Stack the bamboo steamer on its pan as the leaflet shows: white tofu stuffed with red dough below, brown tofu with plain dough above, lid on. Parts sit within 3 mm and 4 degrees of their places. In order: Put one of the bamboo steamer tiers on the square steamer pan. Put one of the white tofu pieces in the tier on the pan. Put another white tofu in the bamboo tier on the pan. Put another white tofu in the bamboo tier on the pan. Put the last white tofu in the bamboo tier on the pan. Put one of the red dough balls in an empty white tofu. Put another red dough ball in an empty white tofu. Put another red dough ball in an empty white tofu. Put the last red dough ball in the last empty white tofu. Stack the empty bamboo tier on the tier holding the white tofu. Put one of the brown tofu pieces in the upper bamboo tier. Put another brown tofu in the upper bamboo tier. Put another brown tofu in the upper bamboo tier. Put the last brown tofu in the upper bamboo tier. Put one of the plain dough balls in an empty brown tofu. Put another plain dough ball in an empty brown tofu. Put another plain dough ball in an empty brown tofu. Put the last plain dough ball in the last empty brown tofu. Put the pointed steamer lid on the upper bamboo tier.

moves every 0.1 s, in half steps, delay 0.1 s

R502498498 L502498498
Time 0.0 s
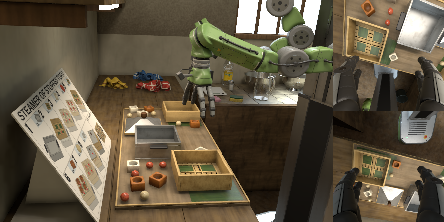C520 R545587611500600500537500407126t518426647i518574647m482574647r482426647e614551590 L532587508500600500463500593126t518574647i518426647m482426647r482574647e607540501

B504497495
B513489481
B523478463
R492506506 L492504506 B532469449
B537464442
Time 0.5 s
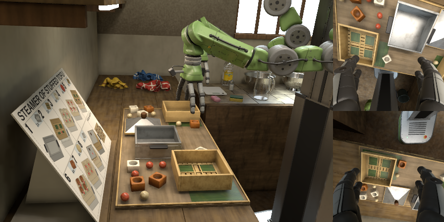C520 R541585625499600501527501404126t518426647i518574647m482574647r482426647e606551599 L519586524499600501473499596126t518574647i518426647m482426647r482574647e591540511

B538463441
B534467447
B526475459
B514486476
hold
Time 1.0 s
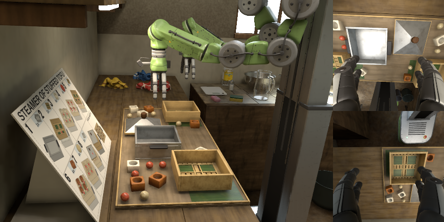C520 R533588656501600499510499401126t518426647i518574647m482574647r482426647e596551616 L494587561501600499490501599126t518574647i518426647m482426647r482574647e566540532

hold
hold
hold
hold
hold
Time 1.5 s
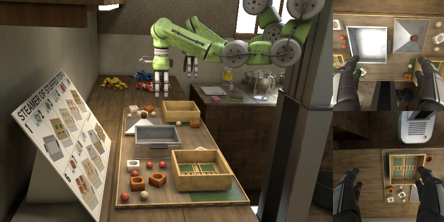C520 R535587655500600500510500401126t518426647i518574647m482574647r482426647e596551616 L495587559500600500490500599126t518574647i518426647m482426647r482574647e566540532

hold
hold
hold
hold
R493498504t500505500i500495500m500495500r500505500 L507508486499500504500t500495500i500505500m500505500r500495500
